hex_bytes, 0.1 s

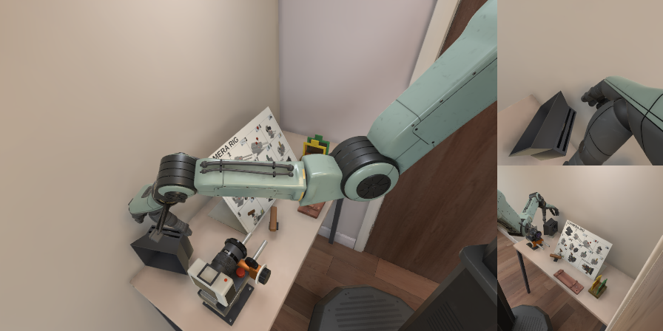R -279 496 389, 0 98 19, -94 -7 34, 115, tips 20 -19 144, 27 129 148, 5 131 147, -16 132 143. Base. Camera 704, -6 63 77, 100 10 0

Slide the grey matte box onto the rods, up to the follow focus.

80F8098557FA7EC7FE000800800800800800800800800800800800800800800800
